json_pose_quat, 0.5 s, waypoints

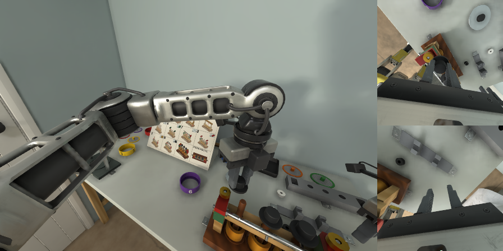R 398 -358 102, 0 0 -100, 51 -86 0, 35. L 379 -42 213, 0 0 -100, 51 -86 0, 27. Base. Camera 129 24 477, 87 23 -44, 26 -97 0
{"right": {"position": [0.398, -0.358, 0.102], "rotation": [0.000, -0.964, -0.266, 0.001], "gripper": 0.035}, "left": {"position": [0.379, -0.042, 0.213], "rotation": [0.000, -0.964, -0.266, 0.000], "gripper": 0.027}, "base": [0.000, 0.000, 0.000]}

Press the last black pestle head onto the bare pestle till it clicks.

{"right": {"rotation": [-0.001, -0.965, -0.264, 0.004]}, "left": {"position": [0.354, -0.055, 0.196], "rotation": [0.000, -0.964, -0.265, 0.000], "gripper": 0.000}}
